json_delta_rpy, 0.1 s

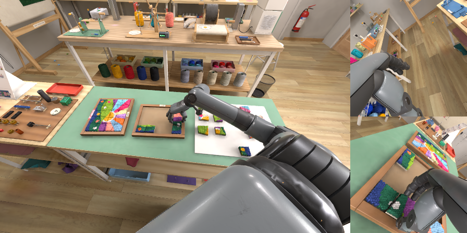R 503 -287 42, 0 0 -100, 57 82 0, 45, tips 17 14 124, 26 75 125, 6 76 124, -13 42 56. L 483 477 308, 0 1 -100, -39 -92 0, 96, tips 17 13 122, 29 -106 123, 6 -107 125, -18 -107 121. Base. Head -31 50. Camera 115 -40 631, 54 -33 -77, -52 -85 0

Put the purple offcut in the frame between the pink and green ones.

{"right": {"position": {"x": -0.1, "y": -0.9, "z": -0.6}, "grip": 0.32}}
